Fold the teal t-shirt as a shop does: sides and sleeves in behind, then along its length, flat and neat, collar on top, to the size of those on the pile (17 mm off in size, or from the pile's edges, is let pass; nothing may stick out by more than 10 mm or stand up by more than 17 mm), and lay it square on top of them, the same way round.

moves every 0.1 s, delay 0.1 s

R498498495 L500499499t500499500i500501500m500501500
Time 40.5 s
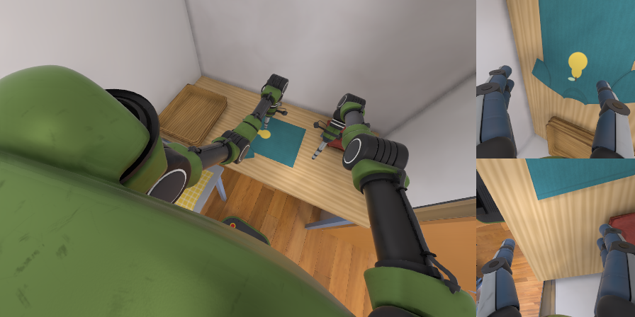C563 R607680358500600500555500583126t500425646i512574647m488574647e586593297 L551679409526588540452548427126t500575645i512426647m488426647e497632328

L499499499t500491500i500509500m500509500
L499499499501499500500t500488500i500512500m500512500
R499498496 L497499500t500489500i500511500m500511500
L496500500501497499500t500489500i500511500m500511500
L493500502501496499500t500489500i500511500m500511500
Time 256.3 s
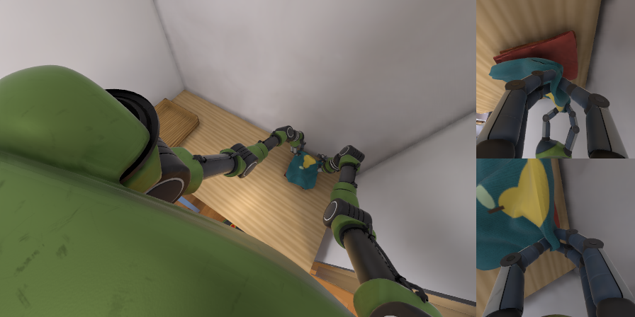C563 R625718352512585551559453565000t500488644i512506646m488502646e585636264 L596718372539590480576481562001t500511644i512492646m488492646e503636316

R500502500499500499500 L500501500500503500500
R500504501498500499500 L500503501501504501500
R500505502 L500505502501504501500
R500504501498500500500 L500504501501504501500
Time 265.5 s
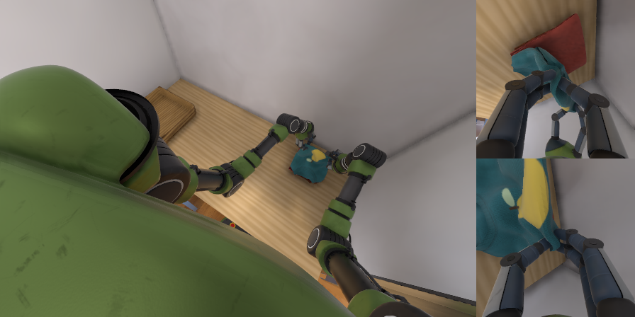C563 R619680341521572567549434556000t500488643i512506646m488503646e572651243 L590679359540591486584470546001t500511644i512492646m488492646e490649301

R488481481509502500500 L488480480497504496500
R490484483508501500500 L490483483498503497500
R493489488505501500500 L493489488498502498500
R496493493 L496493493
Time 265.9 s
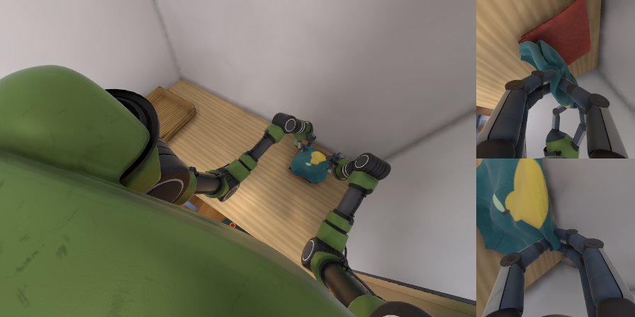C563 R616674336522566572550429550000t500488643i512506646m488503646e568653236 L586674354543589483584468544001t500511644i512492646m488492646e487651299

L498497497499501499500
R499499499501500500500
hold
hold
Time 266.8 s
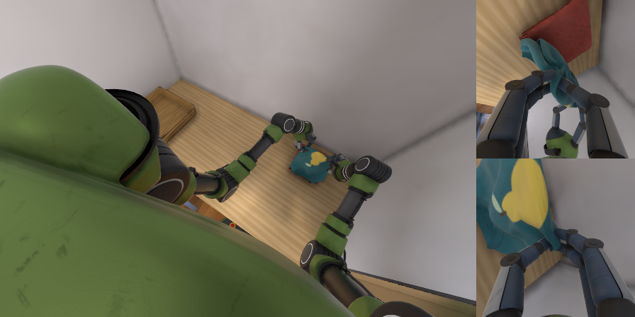C563 R615673334522564573550428548000t500488643i512506646m488503646e567654234 L586673353543588481584468543001t500511644i512492646m488492646e486651298

R499481499e501482501 L499480499e501481501
R499472499e501474502 L499472499e501474501
R499469499e501473502 L499469499e502473502
R499470499e501473502 L499470499e502473502
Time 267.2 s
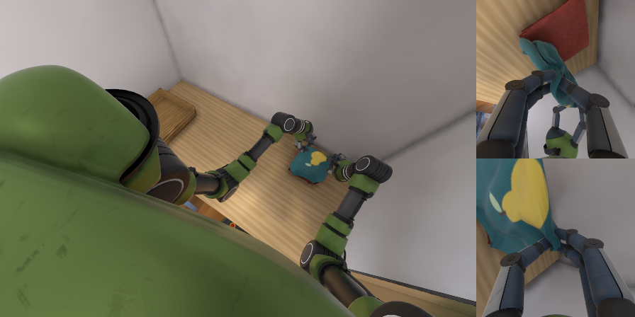C563 R615672334522564573550428548000t500488643i512506646m488503646e567653234 L586672352543588481584468543001t500511644i512492646m488492646e486650298

R499475500e500474501 L499475499e501474501
R499484500e500479500 L499484500e500479500
hold
R499498499 L499498499
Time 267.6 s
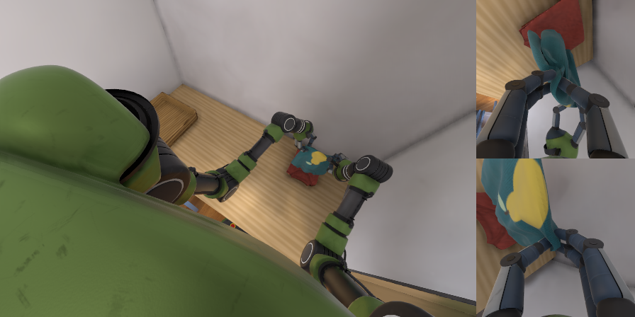C563 R615672335522564573550428548000t500488643i512506646m488503646e567654234 L586672353543588481584468543001t500511644i512492646m488492646e486651298

hold
hold
hold
hold
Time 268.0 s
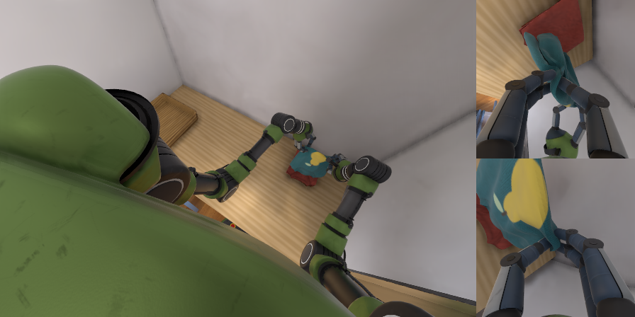C563 R615673334522564573550428548000t500488643i512506646m488503646e567654234 L586673352543588481584468543001t500511644i512492646m488492646e486651298

hold
hold
hold
B498500500
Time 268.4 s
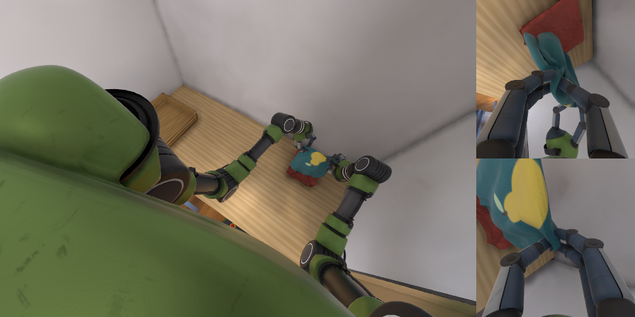C563 R615673334522564573550428548000t500488643i512506646m488503646e567654234 L586673352543588481584468543001t500511644i512492646m488492646e486651298

B493499500
L499499499 B484499500
B474498500
B465498500
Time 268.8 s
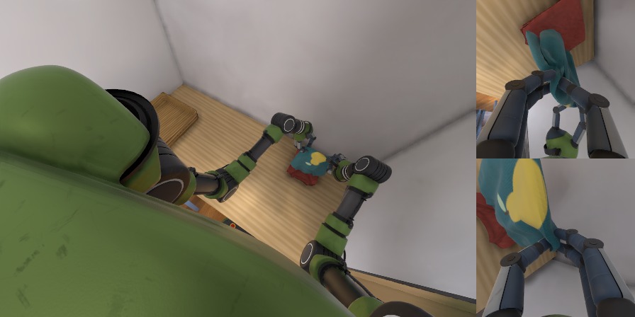C563 R614674334522565573550428548000t500488643i512506646m488503646e566654232 L585673352543588481584468543001t500511644i512492646m488492646e485651296

B457497500
B449497500
B443497500
B439497500
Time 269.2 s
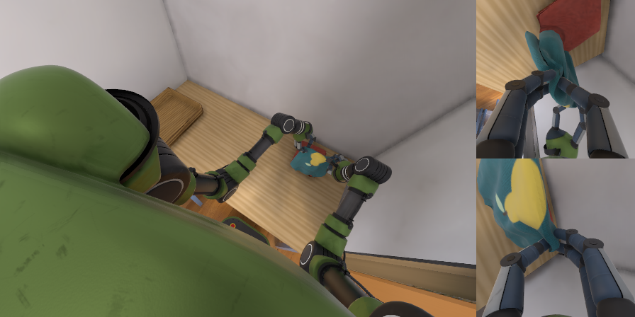C563 R614673334522564573550428548000t500488643i512506646m488503646e566654233 L585673352543588481584468543001t500511644i512492646m488492646e485651297

B435496499
B431495499
B429495500
B429496500
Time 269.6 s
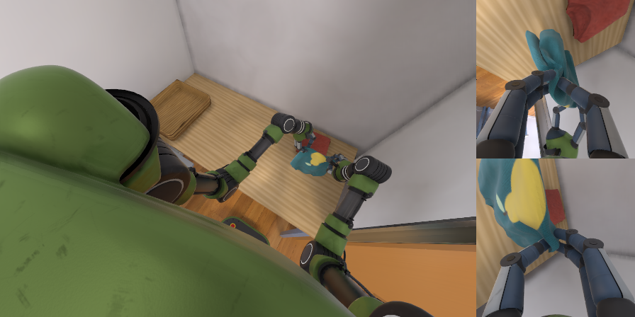C563 R615673334522565573550428548000t500488643i512506646m488503646e566654233 L586673352543588481584468543001t500511644i512492646m488492646e485651297

B430496500
B431496500
B435496500
B440496499
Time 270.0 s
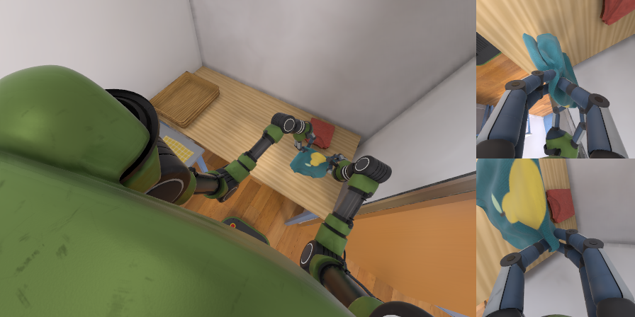C563 R615673335522564573550428548000t500488643i512506646m488503646e567654235 L586673353543588481584468543001t500511644i512492646m488492646e486651298

B445496500
B451497500
B459498500
B468498500
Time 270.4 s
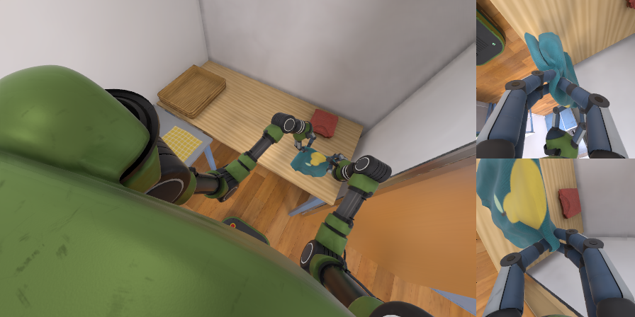C563 R615673335522564573550428548000t500488643i512506646m488503646e567654235 L586673353543588481584468543001t500511644i512492646m488492646e486651299

B477498500
B486499500
hold
hold
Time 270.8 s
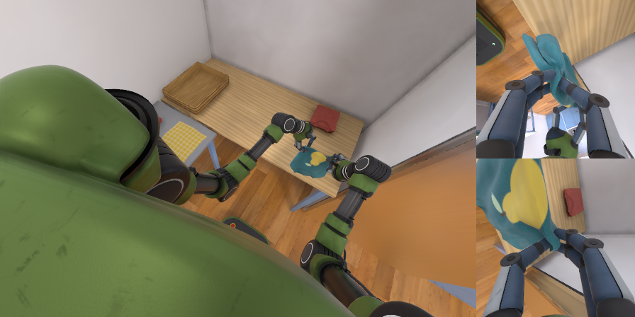C563 R615673335522564573550428548000t500488643i512506646m488503646e568654236 L586673353543588481584468543001t500511644i512492646m488492646e487651299

B500500500
hold
hold
hold
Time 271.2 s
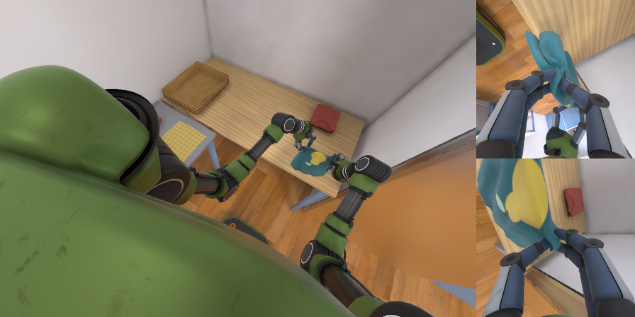C563 R615673334522565573550428548000t500488643i512506646m488503646e566654233 L586673352543588481584468543001t500511644i512492646m488492646e485651297

hold
hold
hold
hold
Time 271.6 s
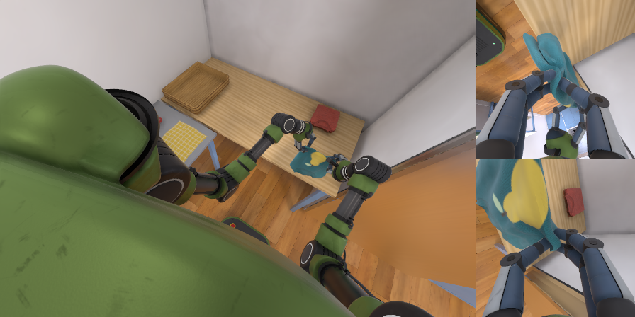C563 R615673335522564573550428548000t500488643i512506646m488503646e567654234 L586673353543588481584468543001t500511644i512492646m488492646e486651298

hold
hold
hold
hold
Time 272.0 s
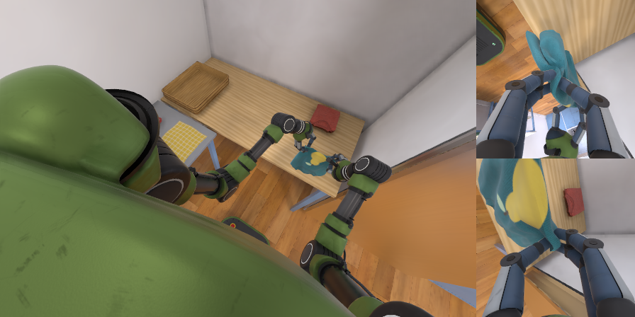C563 R615673334522564573550428548000t500488643i512506646m488503646e567654234 L586673352543588481584468543001t500511644i512492646m488492646e486651298

hold
hold
hold
hold
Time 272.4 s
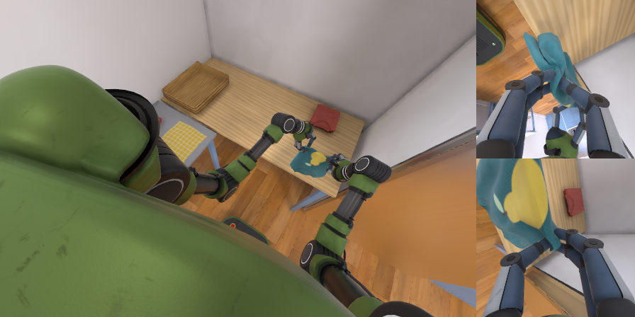C563 R615673334522564573550428548000t500488643i512506646m488503646e567654234 L586673353543588481584468543001t500511644i512492646m488492646e486651298

hold
hold
hold
hold
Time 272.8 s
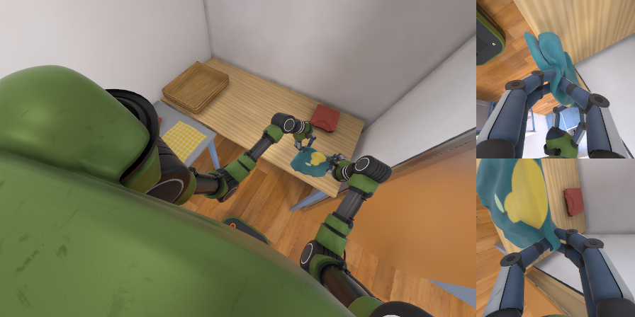C563 R615673334522564573550428548000t500488643i512506646m488503646e567654234 L586673352543588481584468543001t500511644i512492646m488492646e486651298

hold
hold
hold
hold
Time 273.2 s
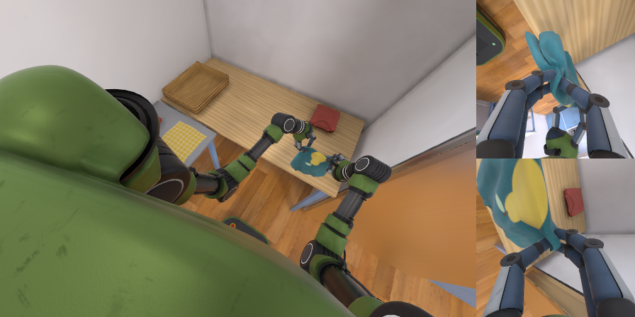C563 R615673334522564573550428548000t500488643i512506646m488503646e567654234 L586673352543588481584468543001t500511644i512492646m488492646e486651298

hold
hold
hold
hold
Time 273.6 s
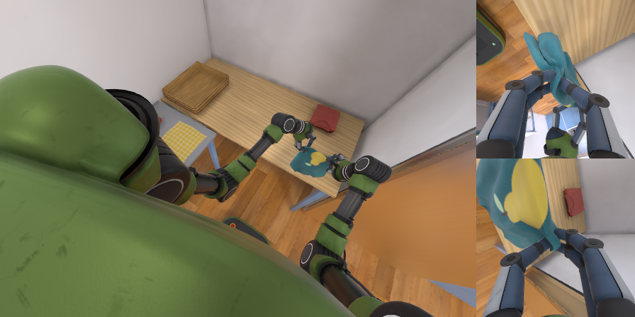C563 R615673334522564573550428548000t500488643i512506646m488503646e567654234 L586673352543588481584468543001t500511644i512492646m488492646e486651298

hold
hold
hold
hold
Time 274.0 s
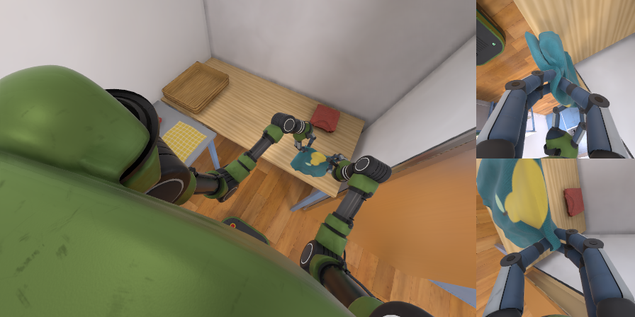C563 R615673334522564573550428548000t500488643i512506646m488503646e567654234 L586673352543588481584468543001t500511644i512492646m488492646e486651298

hold
hold
hold
R498499498 L499500498
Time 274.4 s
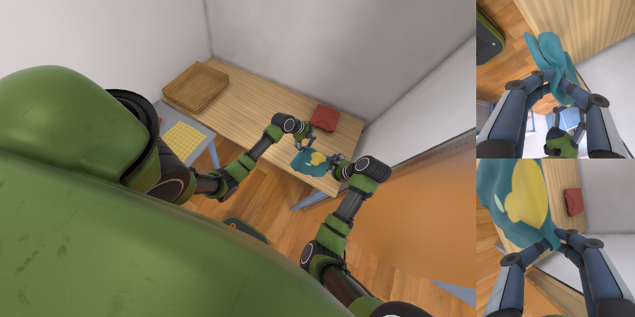C563 R615673334522564573550428548000t500488643i512506646m488503646e567654234 L586673352543588481584468543001t500511644i512492646m488492646e486651298

R498500497 L498500497
R497500496 L497500496
R496500494 L496500494499501499500
R495501493501500501500 L495501493498501499500
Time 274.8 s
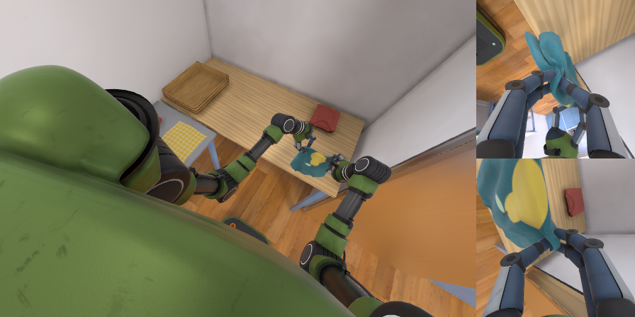C563 R615673334522564573550428548000t500488643i512506646m488503646e566654233 L586673352543588481584468543001t500511644i512492646m488492646e485651297

R494502490 L493502491498502499500
R492503488501500501500 L492502489498502499500
R491503485501500501500 L490503486497502499500
R489503483502500502500 L489504483496503499500
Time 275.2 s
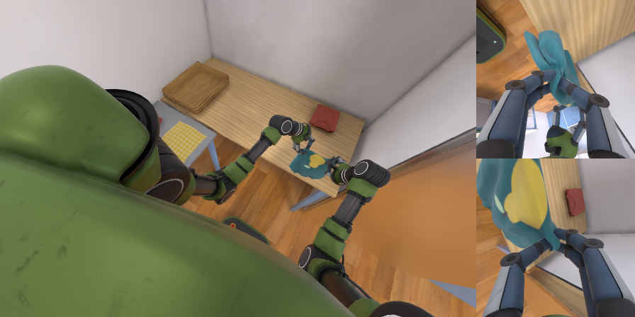C563 R613674331522564574551428547000t500488643i512506646m488503646e564655230 L584674349544587479585468543001t500511644i512492646m488492646e483652296

R488504481 L488504481496503499500
R486505479502500502500 L487505479496503499500
R485506478501500502500 L486506478496503499500
R485506477502500502500 L485506477495504498500
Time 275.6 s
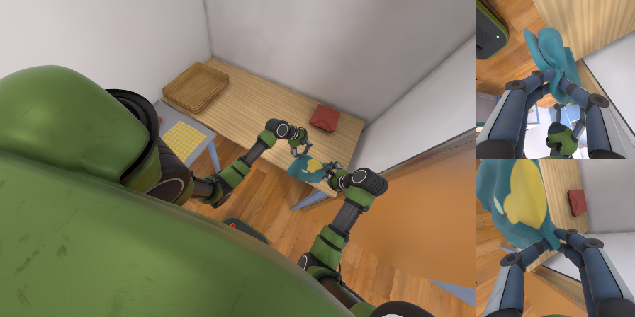C563 R609676325520563575552428546000t500488643i512506646m488503646e560656224 L580676343544586473586469541001t500511644i512492646m488492646e480654292

R486507477502500502500 L485507478495504498500
R487509478502500503500 L486509479495504498500
R489513482500500503500 L489513482495502500500
R491517486498499504500 L491518485496500501500
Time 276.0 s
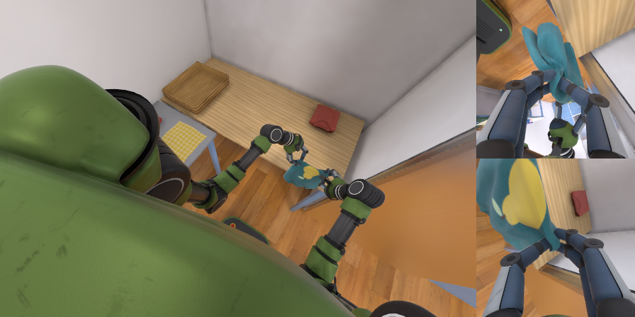C563 R604678318519562576554429544000t500488643i512506646m488503646e555657216 L575678336544583467587469539001t500511644i512492646m488492646e475655288

R494522490496498504500 L494522490496498502500
R496525493495498504500 L495525493497497503500
R497527494495498504500 L497527495497496503500
R497527495495497504500 L497528495497496503500
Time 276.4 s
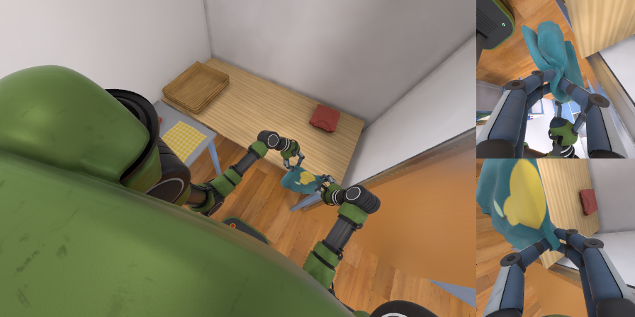C563 R602686314515565574557433548000t500488643i512506646m488503646e553657214 L573685332543582463587473542001t500511644i512492646m488492646e472656285

R497527495495497504500 L497528495497496503500
R497527496494497504500 L497528495498496503500
R497527496494498504500 L497528496498496503500
R498527496494498505500 L497527497498496503500
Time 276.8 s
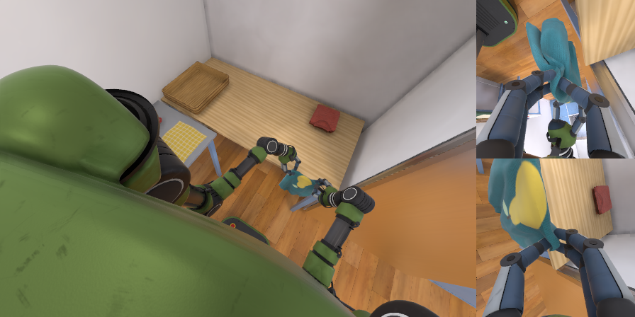C563 R601696312509571570558439554000t500488643i512506646m488503646e554657215 L572696330542583462586478547001t500511644i512492646m488492646e471656284

R498527497494497505500 L498527498498496502500
R499527498494497504500 L499528498498495502500
R500527500493497504500 L500528499499494501500
R501528501493497504500 L500528501499494501500
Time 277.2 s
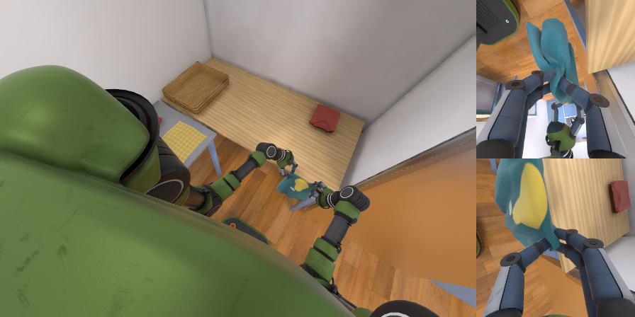C563 R600705311502576565560447560000t500488643i512506646m488503646e556657217 L572706329541583462584482552001t500510644i512492646m488492646e470656283

R501527502493497504500 L500528502500494501500
R501527502493496504500 L501528503500494501500
R502527502493497504500 L501527502500493501500
R502527503493497504500 L501527503500493501500
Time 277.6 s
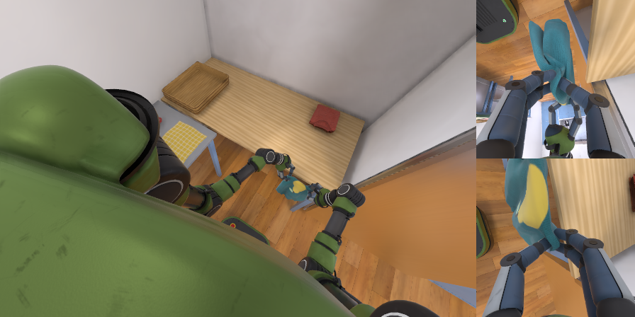C563 R601715312496581559560455566000t500488643i512506646m488502646e560657223 L572716330542583464580484558001t500510644i512492646m488492646e471656283

R503525505493497504500 L502525504500493501500
R504521508493497504500 L504522507500494500500
R507517512494497503500 L506517512500494500500
R509512516495498502500 L509513517500494500500
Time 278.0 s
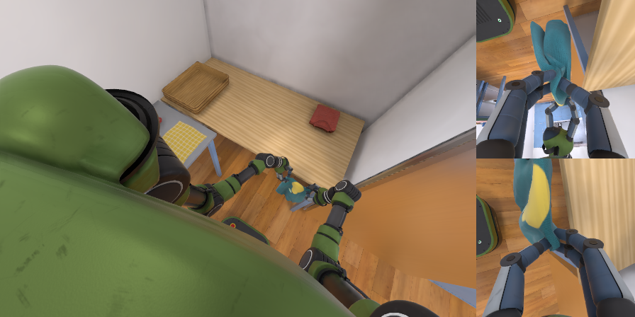C563 R602725314490585552559464572000t500488644i512506646m488502646e566655230 L573725332544583467575485564001t500510644i512492646m488492646e472656285

R512508520496498502500 L511509521500493500500
R513506522496498502500 L512506522500493500500
R514505523496498502500 L512504523500494500500
R514504523 L513503524500494500500
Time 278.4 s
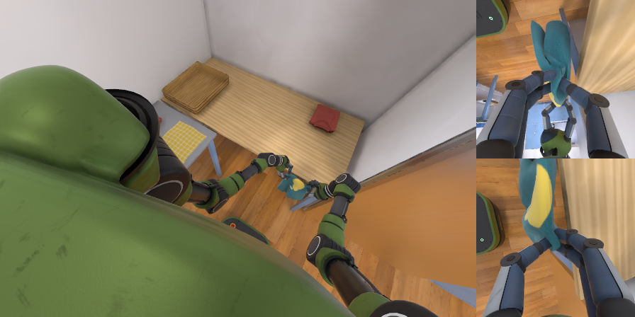C563 R605729320486587546558469575000t500488644i512506646m488502646e573651241 L577729338547583470570485570001t500510644i512493646m488492646e477655289

R513502523500501500500 L513503524500494500500
R513501523503503498500 L513502524500494500500
R512500522505504497500 L512500523501495500500
R512499521506505496500 L512499522501495500500
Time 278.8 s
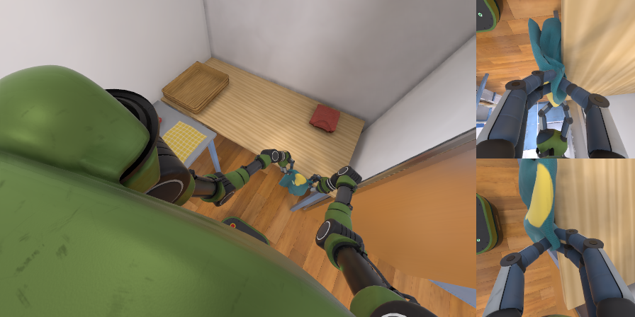C563 R611731329486588546559470575000t500488644i512506646m488502646e581645252 L582731348549583474565486575001t500510644i512493646m488492646e485651297

R511499520506505496500 L511498521501496500500
R510499518505505496500 L510499519500496500500
R509499516505504497500 L509499516500497500500
R507499514504503498500 L507499514500497500500
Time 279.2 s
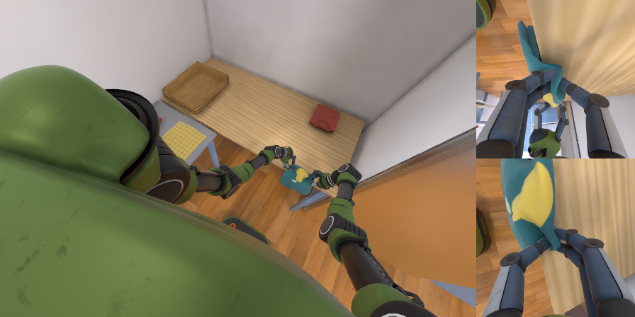C563 R615731336492585552561463570000t500488644i512506646m488502646e583643254 L586731355550583476561485578001t500510644i512493646m488492646e490649301

R506498511504503498500 L506499511501497500500
R504499508503502498500 L504499509
R503499505502502498500 L503498506500498500500
R502499504502501499500 L502498504
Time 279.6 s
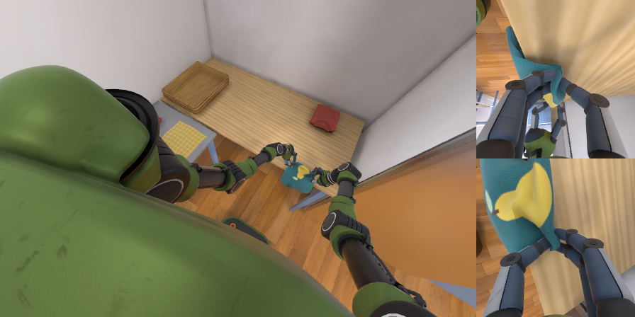C563 R617731340496583556563458566000t500488644i512506646m488502646e584641256 L588731359551583478559485579001t500510644i512493646m488492646e493646305

L501499503500499500500
R500499502
hold
hold
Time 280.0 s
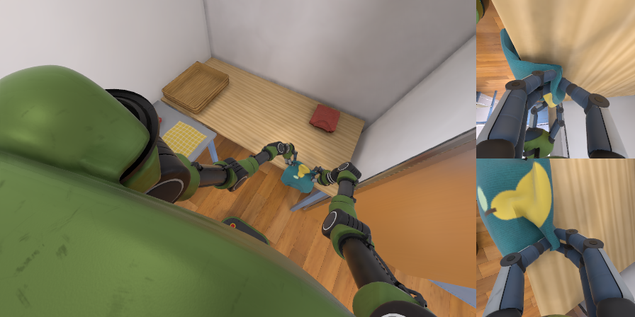C563 R618731342497582557563457565000t500488644i512506646m488502646e585641257 L589731361551583479558485580001t500510644i512493646m488492646e495645306

hold
hold
hold
hold
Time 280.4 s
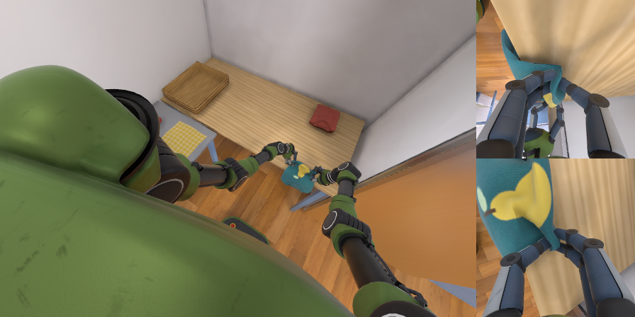C563 R618731342497582557563457565000t500488644i512506646m488502646e585641257 L589731361551583479558485580001t500510644i512493646m488492646e495645306

hold
hold
hold
hold
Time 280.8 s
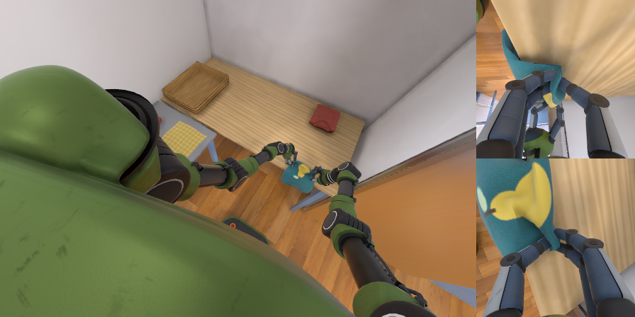C563 R618731342497582557563457565000t500488644i512506646m488502646e585641257 L589731361551583479558485580001t500510644i512493646m488492646e495645306

hold
hold
hold
hold
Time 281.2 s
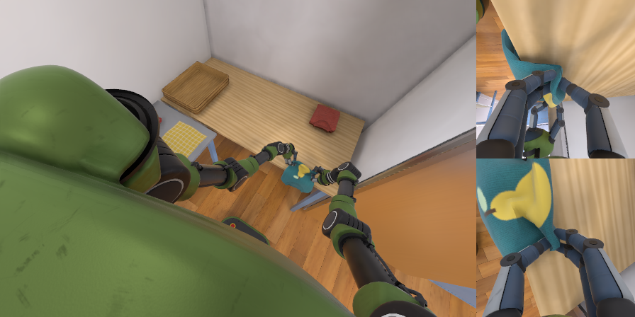C563 R618731342497582557563457565000t500488644i512506646m488502646e585641257 L589731361551583479558485580001t500510644i512493646m488492646e495645306

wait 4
B503500500
B512501500
L500499500 B524501500
B533502500
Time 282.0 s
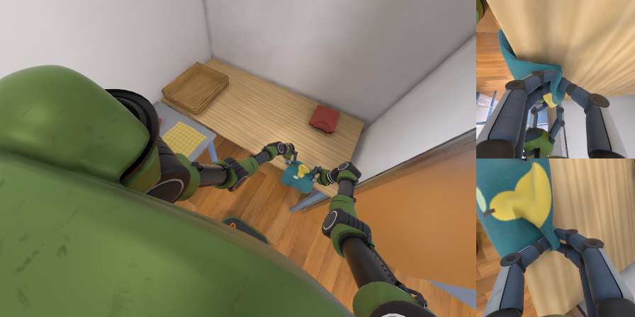C563 R619730343498582558563456564000t500488644i512506646m488502646e585641258 L590730362551583479558485580001t500510644i512493646m488492646e496645307

B537502500
B534502500
B524501500
hold
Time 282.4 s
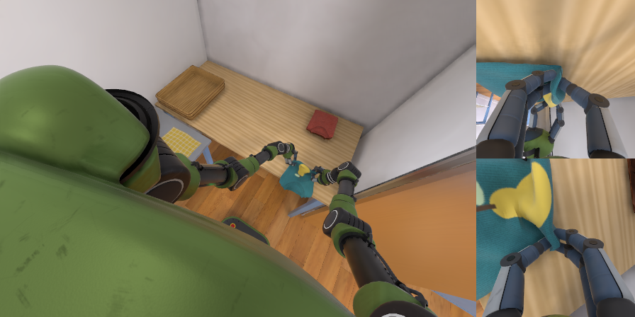C563 R618731341497582557563457565000t500488644i512506646m488502646e583640254 L589731360550584478558486580001t500510644i512493646m488492646e494645303

hold
hold
hold
hold
